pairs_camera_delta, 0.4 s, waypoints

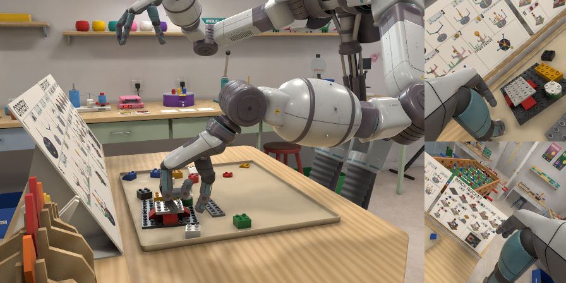R -247 -360 1434, 1 97 22, -90 10 -42, 119, tips 21 -14 152, 30 130 154, 6 130 155. L -55 137 871, 1 97 23, 100 -3 9, 20, tips 22 -30 153, 23 -86 154, 9 -55 92. Camera 390, -1 -98 -22

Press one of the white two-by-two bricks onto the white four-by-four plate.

R: position x=+0 y=+0 z=+0 thumb thumb_x=+0 thumb_y=+0 thumb_z=+0 index index_x=+0 index_y=+0 index_z=+0 middle middle_x=+0 middle_y=+0 middle_z=+0 | L: position x=+16 y=+15 z=-23 rotation rx=-0.4 ry=+2.1 rz=+0.4 grip=+4 thumb thumb_x=+0 thumb_y=+3 thumb_z=+0 index index_x=-1 index_y=-3 index_z=+1 middle middle_x=+0 middle_y=+0 middle_z=+0
